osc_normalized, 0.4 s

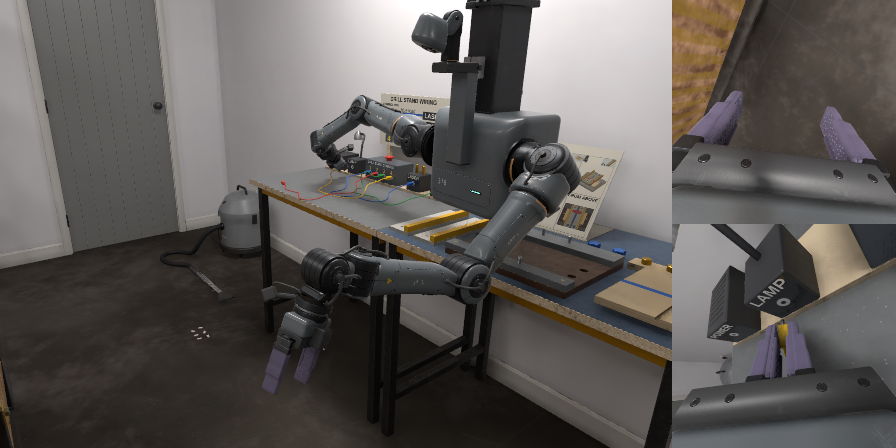R -84 -956 57, -70 -52 -49, -15 78 -61, 12. L 740 294 -18, 41 8 -91, -78 -49 -40, 94. Base. Camera 1016 976 527, -45 -83 -32, -88 48 0

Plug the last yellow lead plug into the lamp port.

[-0.065, 0.005, -0.012, -0.017, -0.013, -0.044, 1.00, 0.000, 0.000, 0.000, 0.000, 0.000, 0.000, -1.00, 0.000, 0.000, 0.000]
